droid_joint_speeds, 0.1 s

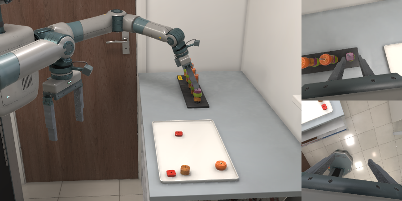R joints 107 44 -87 121 -71 96 -101, 486 -190 1075, 0 0 -100, 0 -100 0, 128. L joints 104 76 -110 91 -104 66 46, 632 649 935, 36 19 -91, 46 -89 0, 47. Torso joints 672. Base. Camera 1161 -1058 1644, -37 83 -41, 91 41 0

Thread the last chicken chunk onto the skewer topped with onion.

[0.00, -0.01, 0.00, -0.01, 0.00, 0.00, -0.01, 0.00, -0.01, -0.18, 0.07, 0.43, -0.12, 0.18, 0.56, 0.63, 0.000, 0.000, 0.000, 0.00]
